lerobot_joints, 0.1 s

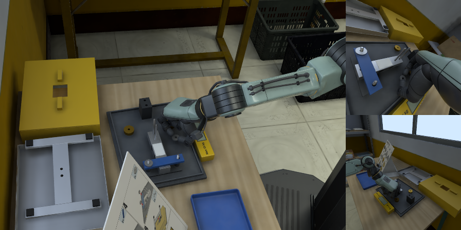R joints -33 0 90 -34 -74 67, 516 166 21, 0 0 -100, 87 -49 0, 6, tips 22 37 129, 24 71 130, 8 52 79, -13 50 70. Torso joints 779. Base. Camera 444 925 951, 8 -67 -74, -98 -20 8
{"j1.pos": -33.1, "j2.pos": 0.4, "j3.pos": 90.0, "j4.pos": -33.6, "j5.pos": -74.1, "j6.pos": 67.4, "grip.pos": 5, "thumb_x.pos": 21.8, "thumb_y.pos": 36.7, "thumb_z.pos": 128.9, "index_x.pos": 24.1, "index_y.pos": 71.2, "index_z.pos": 130.4, "middle_x.pos": 8.2, "middle_y.pos": 52.4, "middle_z.pos": 79.4, "ring_x.pos": -13.2, "ring_y.pos": 49.6, "ring_z.pos": 70.5, "t1.pos": 778.9, "forward.pos": 0.0, "left.pos": 0.0, "turn_left.pos": 0.0}

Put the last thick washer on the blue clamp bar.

{"j1.pos": -33.1, "j2.pos": 0.0, "j3.pos": 95.4, "j4.pos": -32.6, "j5.pos": -77.8, "j6.pos": 63.6, "grip.pos": 0, "thumb_x.pos": 22.8, "thumb_y.pos": 40.7, "thumb_z.pos": 126.9, "index_x.pos": 25.1, "index_y.pos": 67.2, "index_z.pos": 129.4, "middle_x.pos": 8.2, "middle_y.pos": 53.4, "middle_z.pos": 77.9, "ring_x.pos": -13.2, "ring_y.pos": 49.7, "ring_z.pos": 70.1, "t1.pos": 778.9, "forward.pos": 0.0, "left.pos": 0.0, "turn_left.pos": 0.0}
